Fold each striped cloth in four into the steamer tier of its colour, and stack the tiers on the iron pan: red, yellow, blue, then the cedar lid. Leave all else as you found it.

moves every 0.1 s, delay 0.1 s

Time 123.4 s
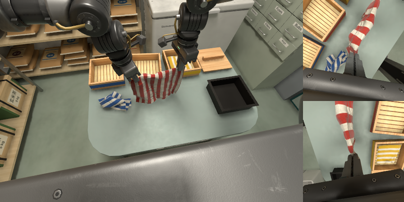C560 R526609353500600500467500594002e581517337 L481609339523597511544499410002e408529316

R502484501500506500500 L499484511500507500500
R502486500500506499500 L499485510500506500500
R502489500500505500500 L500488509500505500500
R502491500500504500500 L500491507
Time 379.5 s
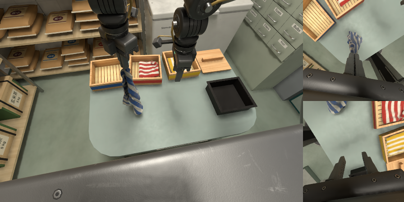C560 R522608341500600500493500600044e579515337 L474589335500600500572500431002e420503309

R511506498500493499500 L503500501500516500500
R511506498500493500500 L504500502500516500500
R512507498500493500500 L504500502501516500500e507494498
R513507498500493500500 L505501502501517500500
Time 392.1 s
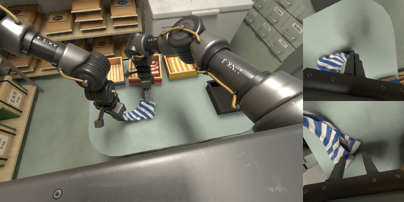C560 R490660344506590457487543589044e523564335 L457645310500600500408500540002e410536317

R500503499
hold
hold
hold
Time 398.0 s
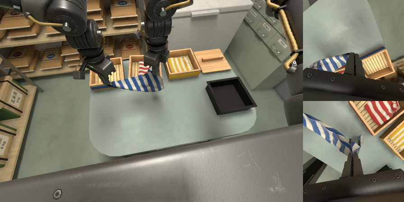C560 R501611349501600500546499589003e557519341 L451611336500600500416500555002e404510309

R501482504500507500500 L498482511
R502483504500506500500 L499483510500502501500e505487496
R501485502500506500500 L499486508500502501500e505488496
R501487502500505500500 L499488507
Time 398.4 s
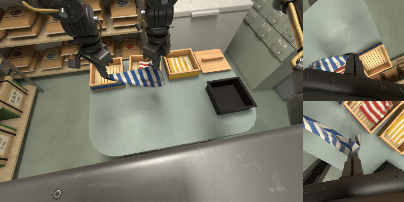C560 R501605350501600500553500585003e558515339 L450605340500600500418500557002e405506307

R501492501 L499492504500501500500
hold
R500500500
hold
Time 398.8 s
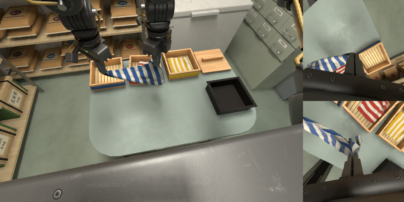C560 R502603351501600500555499583003e558514339 L449603341500600500418500558002e405504307

hold
hold
hold
hold
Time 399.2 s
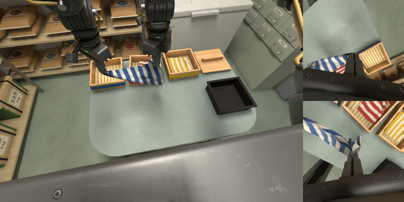C560 R502603351501600500555499583003e558514339 L449603341500600500418500558002e405504307

hold
hold
hold
hold
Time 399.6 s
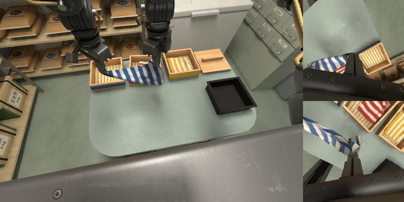C560 R502603351501600500555500583003e558514339 L449603341500600500418500558002e405504307

hold
hold
R501501499501499502500 L501498500500502499500
R501504498503497505500 L502496500500504499500
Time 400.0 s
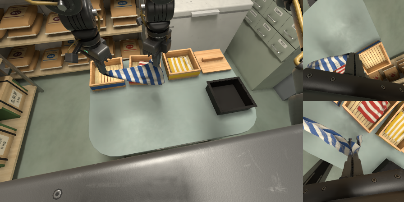C560 R502603351500600500555500584003e559514339 L450603341500600500419500558002e405504307

R502507497504496508500 L503493499501505499500
R502508497505495509500 L504491499501505500500
R502509497505495510500 L504490499500506500500
R500510497506494511500 L504490499499507501500
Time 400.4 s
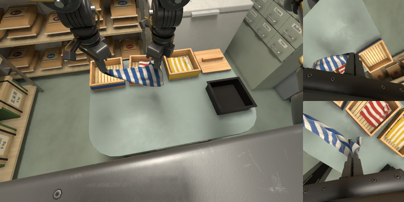C560 R502606350489599506550500587003e567517340 L451599341501600500423500564002e405502306

R499512497506494512500 L503489499500507500500
R498512497507493513500 L504488499500507500500
R497513496506493514500e531520499 L504487499500508500500
R495513495507492515500 L505487498500508500500
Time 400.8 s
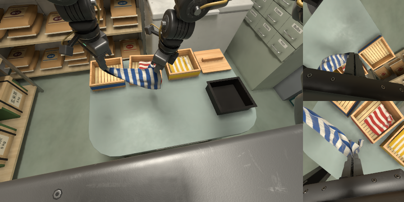C560 R501610349472595513542500591003e579524340 L452595340500600500429500571002e407499305

R494513494506492515500 L506486498500509500500
R493512494506491516500 L506485498500509500500
R491511495506491517500 L506485499500510500500
R490511495506491518500 L505485499500509500500
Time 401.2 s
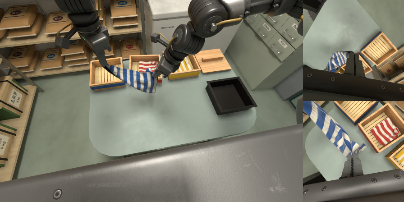C560 R499615346452586515531500595003e591535339 L454590340500600500438500578002e409495303

R488511494505492518500 L506485499500509500500
R486510494504491518500 L505484498500509500500
R485508494504491518500 L505484498500510500500
R484507494504491519500 L505485498500510500500
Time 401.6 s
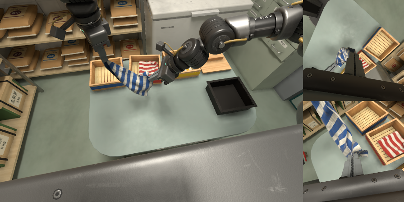C560 R494619344432572514520501598003e601551335 L456584339500600500448500585002e410492300

R483506494503492519500 L505485499500510500500
R482505495503492518500e509533490 L505485499500509500500
R482503495502492517500e504529492 L505486499500509500500
R481502495502492517500e500526494 L505486499500509500500
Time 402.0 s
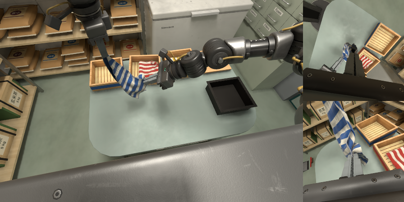C560 R487621342416554508510500600003e605564331 L458578339500600500459500591002e412488298

R482500495501492517500e497525495 L505487498500508500500
R482499495501492516500e494525496 L505487498500508500500
R482498495500493515500 L504488499500507500500
R483498496500494513500 L504489499500507500500
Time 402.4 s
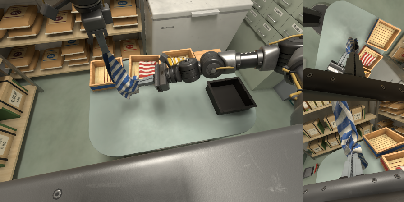C560 R480621341406535499499500600003e603573329 L460574338500600500469500595002e414485296

R485497497499494512500 L503490499500506500500
R486497497499495511500 L503491499500506500500
R487496497499496510500 L502492499500505500500
R489497497500497508500 L502494499500504500500
